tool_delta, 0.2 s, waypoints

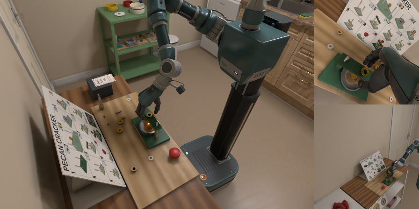R -22 622 575, 1 100 1, -87 1 -49, 43, tips 15 18 124, 24 75 125, 6 75 125, -10 40 62, -21 40 58. Base. Camera 746, 1 70 71, 100 -2 0

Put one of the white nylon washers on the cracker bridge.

R498499486500500500501t500500500i500500500m500500500r500500502l500500502 B500500500
